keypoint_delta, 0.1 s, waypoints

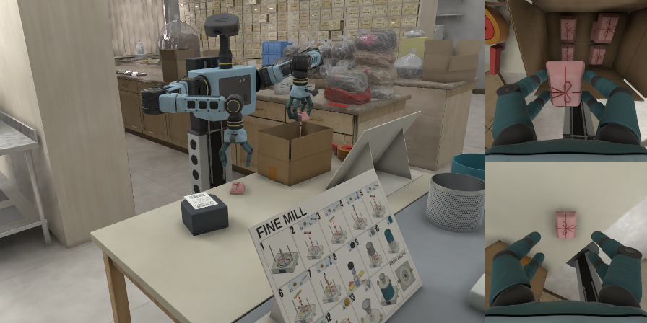R -38 476 1380, 0 100 0, -100 0 9, 72, tips 19 -44 131, 19 44 131, -19 44 131, -19 -44 131. L 229 354 1610, -1 100 10, -76 6 -64, 48, tips 19 31 130, 19 -33 131, -19 -32 131, -19 32 131. Base. Camera 1396, -1 33 95, 100 3 0

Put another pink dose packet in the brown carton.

R500544501506501499497501499t500500500m500500500r500500500 L498546505510499510489501491t500492499i500513497m500513497r500488497 B500499500
